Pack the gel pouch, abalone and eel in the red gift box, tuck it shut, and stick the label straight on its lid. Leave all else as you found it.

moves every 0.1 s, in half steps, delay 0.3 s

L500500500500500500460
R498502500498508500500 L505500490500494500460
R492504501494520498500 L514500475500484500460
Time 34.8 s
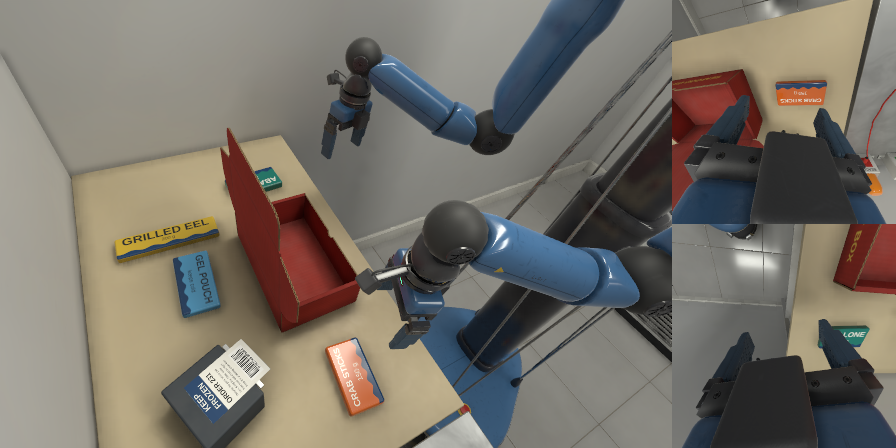C547 R519638438493600500427495431094e597603420 L539636323490599504513505401094e622597322

R486506499488536497500 L526500452500468500500
R480512498484552495500 L537500431500454500500
R476514500481564493500 L544500418500446500460
R474514500481568491500 L545500414500446500471
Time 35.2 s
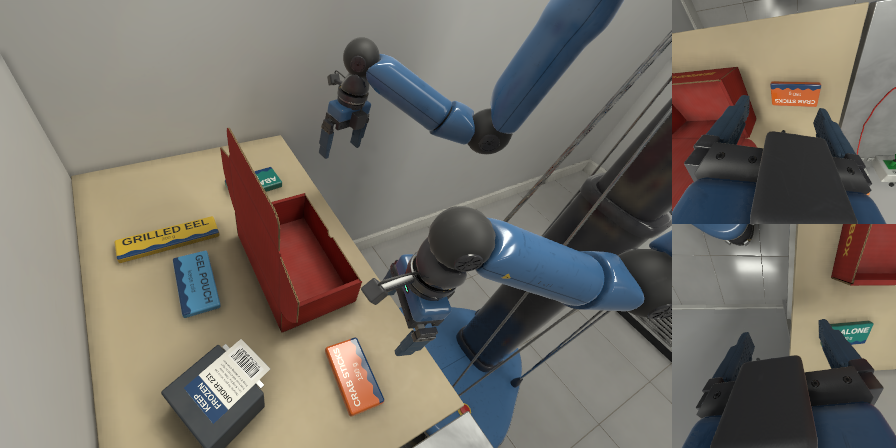C547 R518639438494600497420493440094e596603420 L541636320490599503521505402091e624597321

R474514500481568489500 L538500427500454500500
R474514500483566487500 L528500448498466498500
R474514500483568485500 L516498471498480498500
R474514500483568483500
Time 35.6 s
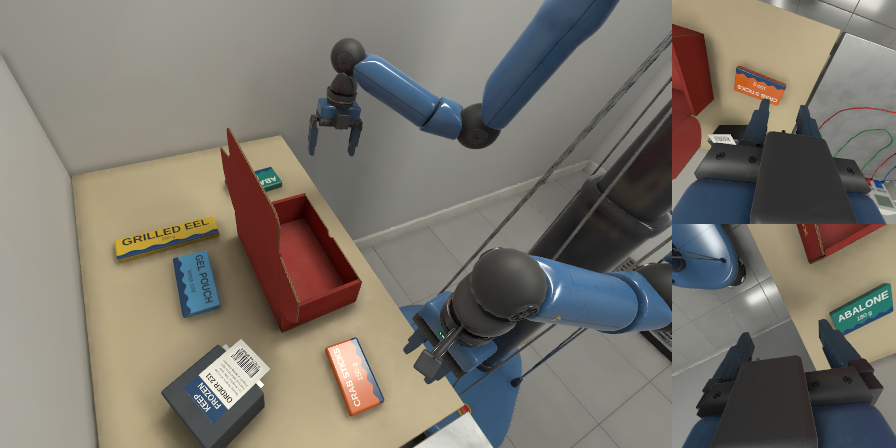C547 R512642438496599484401494492094e589602424 L551636300489599499560506421040e633600317

R474512500483568483500
R474512500485566483500
R476512500484566481500
R478510500484568481500
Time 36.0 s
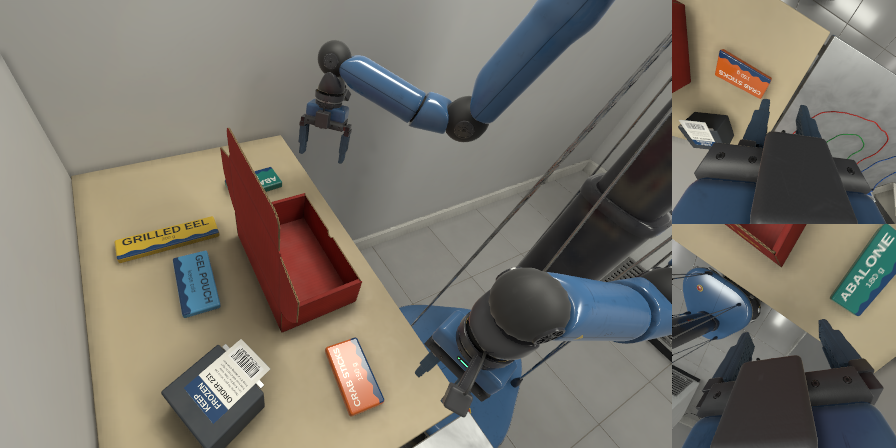C547 R507645438497597475407507536094e584601426 L553636296490599498567505426040e634600316

R478510500484568481500
R478510500484566481500
R476512500486566479500
R476512500486566479500
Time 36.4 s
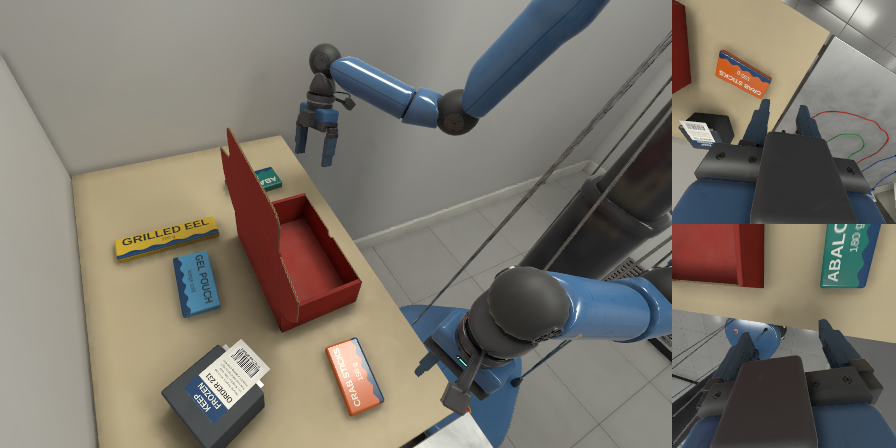C547 R501648438495593465439525575094e579599429 L553636297490599498567505426040e633600316

R476510500484566479500
R476510500484568477500
R476510502484566477500
R478510502484566477500
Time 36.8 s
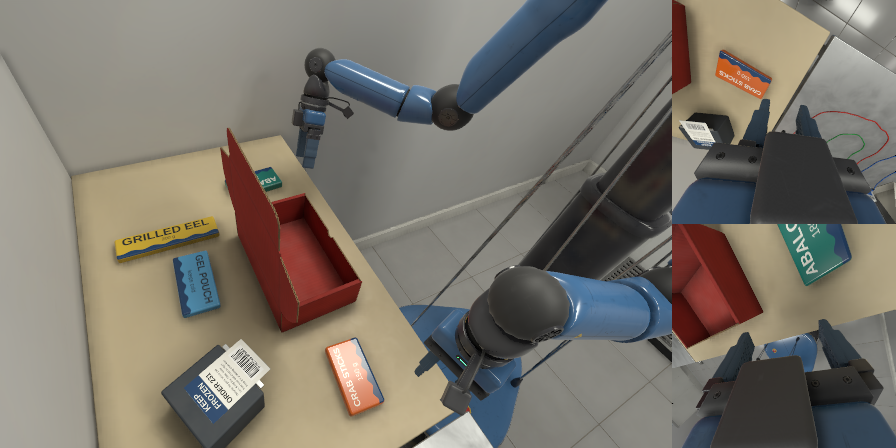C547 R496651438490590458487540591094e576597431 L553636297490599498567505426040e633600316

R478510502482566477500
R476510502482566479500
R474510502482566479500
R474510502482564477500
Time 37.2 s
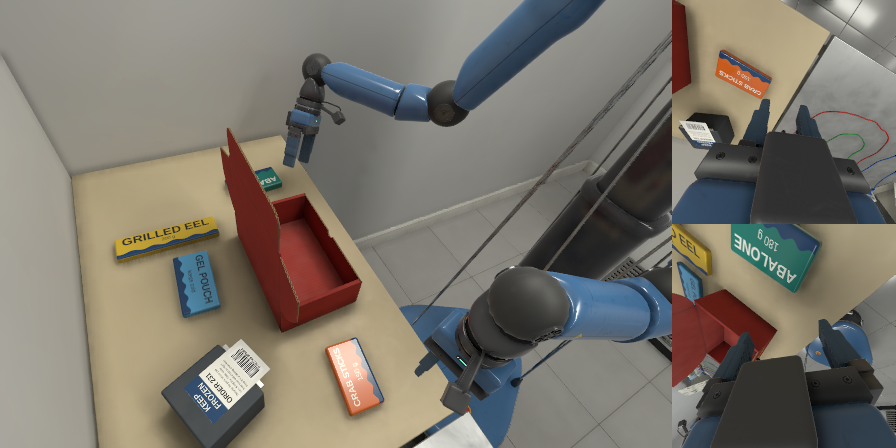C547 R491653438483587454539549578094e574596433 L553636297490599498567505426040e633600316

R474510502480564478500
R474510502480566480500
R474512504480566480500
R474512504478566480500
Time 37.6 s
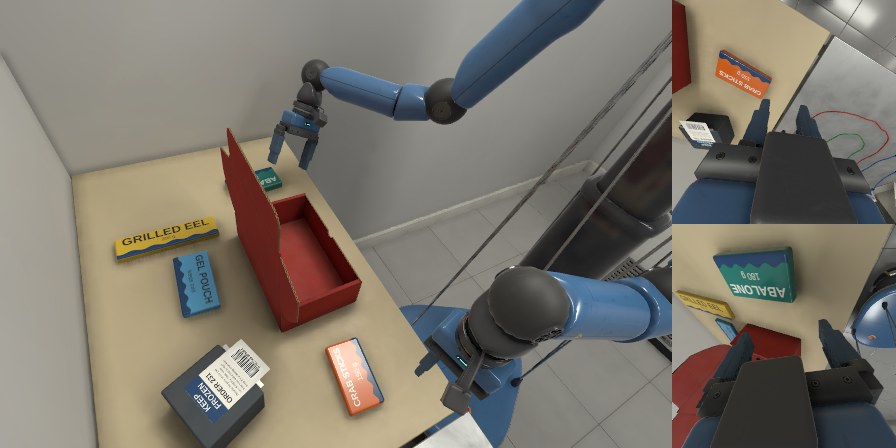C547 R485655439474584452578547541094e572595434 L553636297490599498567505426040e633600316

R474512504478566482500
R474512504478564482500
R472512504476564482500
R470512504475566484500
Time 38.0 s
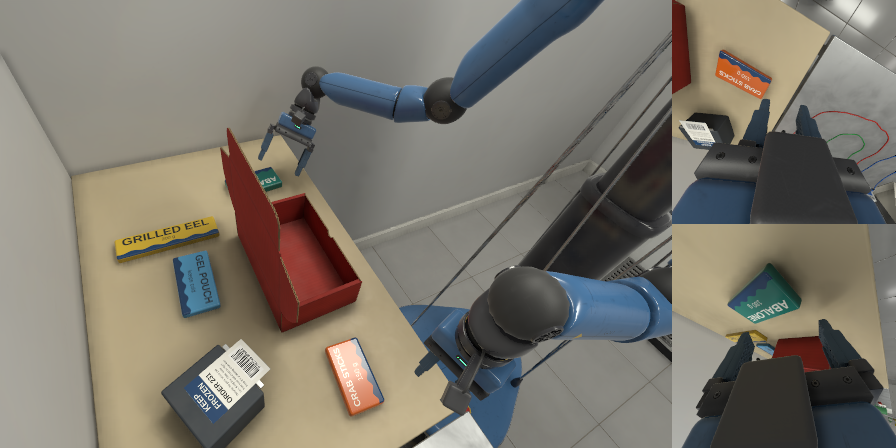C547 R479658439463581454593536489094e572595434 L553636297490599498567505426040e633600316

R472512504473564486500
R474512504473562486500
R478510506477552488500
R484508503483538493500
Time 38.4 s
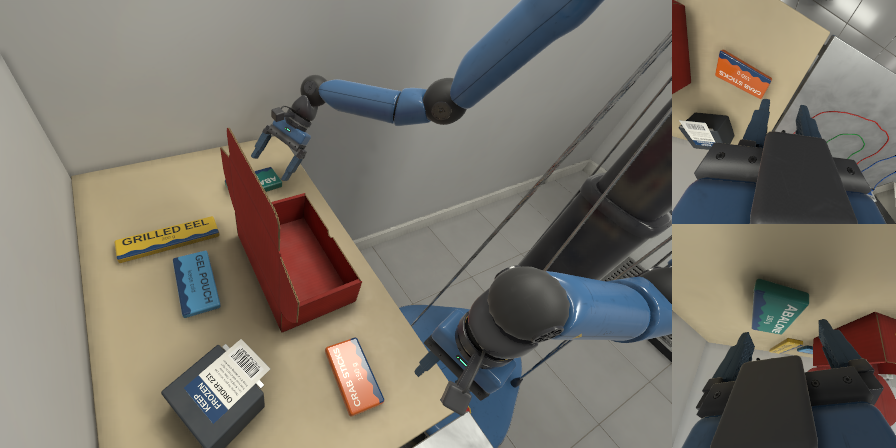C547 R473661440453579460579517441094e572595433 L553636297490599498567505426040e633600316

R490502501490522497500
R498500500
hold
hold
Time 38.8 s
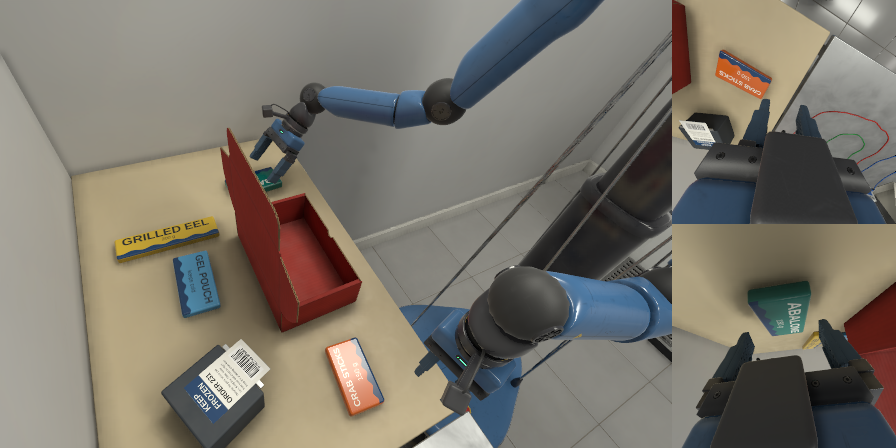C547 R469663441446577466554501416094e571595432 L553636297490599498567505426040e633600316

R500502498500500500500
R489514493
R479528486
R474534482
R474534482500500500475
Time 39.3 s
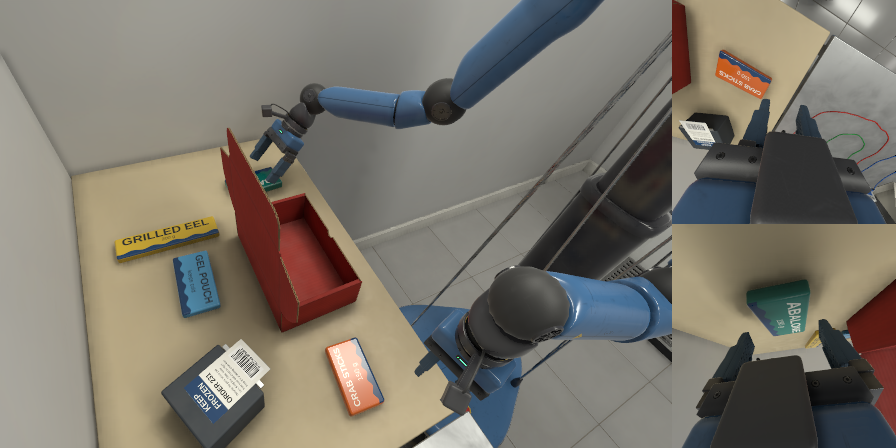C547 R468663441445576466553500415094e571595432 L553636297490599498567505426040e633600316

R477528486
R485520491
hold
R500500500
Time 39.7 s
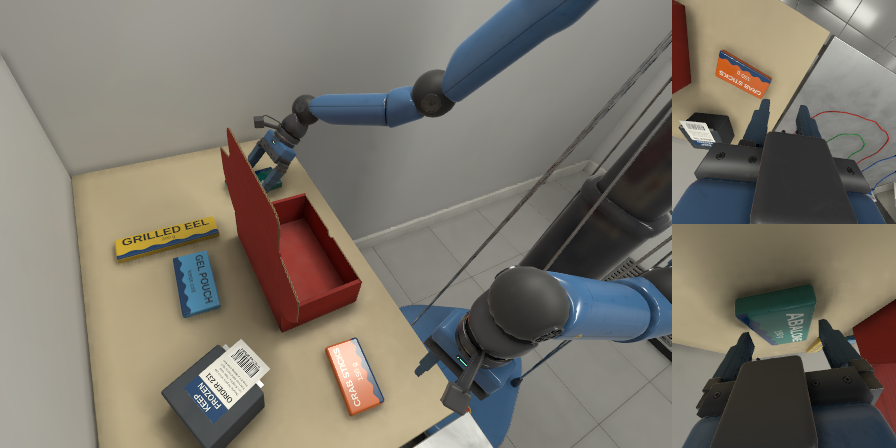C547 R463670437445576466553500415094e563591433 L553636297490599498567505426040e633600316

R500500500
hold
hold
R500504498500500500493
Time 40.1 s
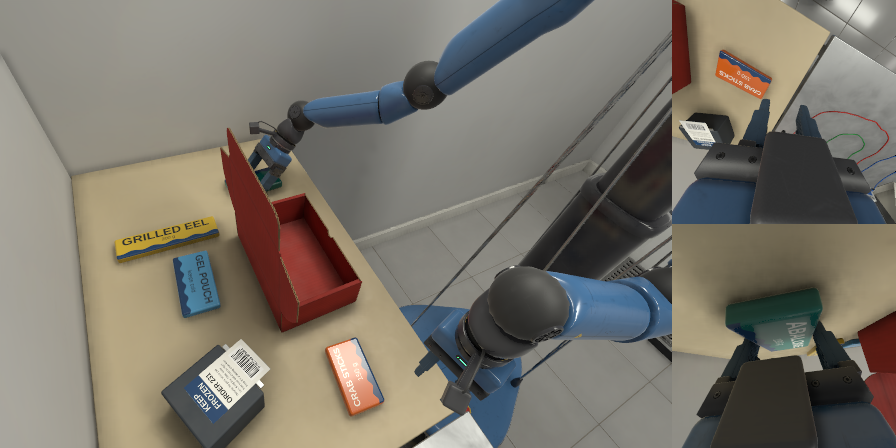C547 R461673436445576466553500415075e559588434 L553636297490599498567505426040e633600316

R500504498500500500504
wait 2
R500488500
R500470500
R498438500
R502420500
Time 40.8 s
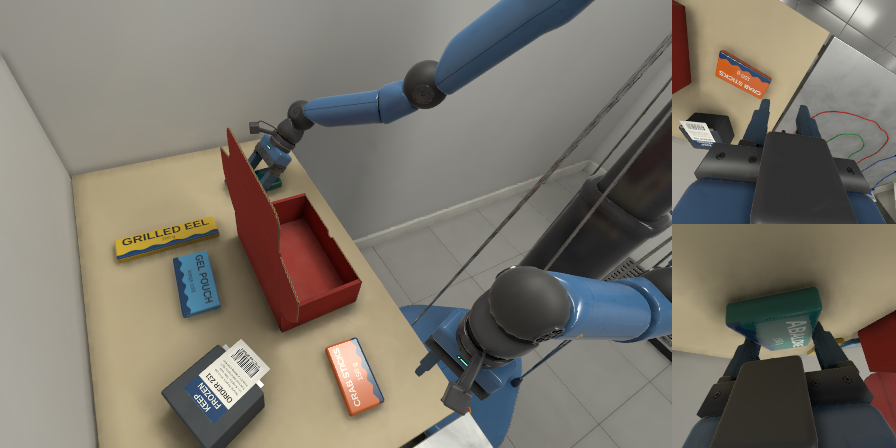C547 R461673436445576466553500415075e559588434 L553636297490599498567505426040e633600316

R504448500
R502490500
hold
hold
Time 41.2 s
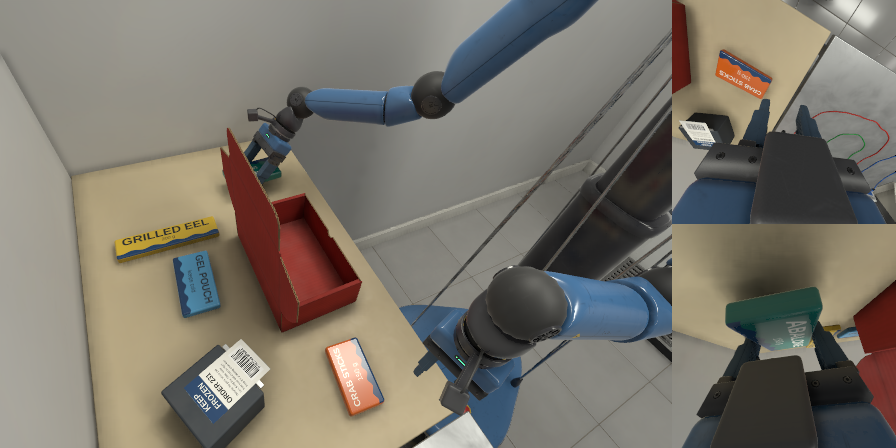C547 R461662436445577466553500415075e565592432 L553636297490599498567505426040e633600316

hold
hold
hold
hold
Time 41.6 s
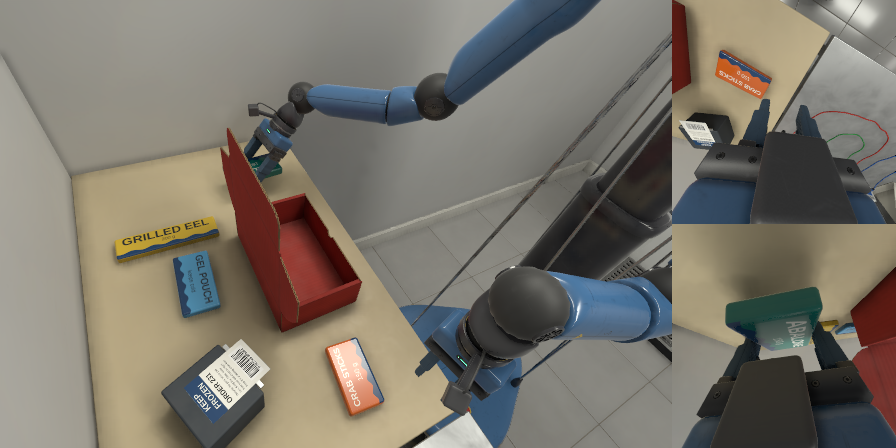C547 R461661436445576466553500415075e566593432 L553636297490599498567505426040e633600316

hold
R502498500
R502498500
hold
